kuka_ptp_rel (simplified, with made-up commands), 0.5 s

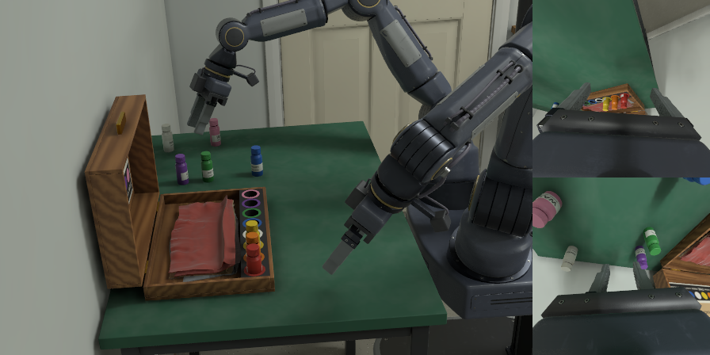R joints -2 33 5 69 -16 53 -13, 645 -200 111, 44 18 -88, -36 93 1, 42. L joints 64 -12 29 112 22 57 -80, 374 349 110, 45 -27 -85, 52 85 0, 110. Torso joints 316. Base. Camera 508 1302 734, -1 -89 -46, -100 4 -6

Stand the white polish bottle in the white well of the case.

R: PTP_REL {A1 2.91, A2 9.47, A3 -5.38, A4 -18.09, A5 -0.24, A6 4.71, A7 6.74}
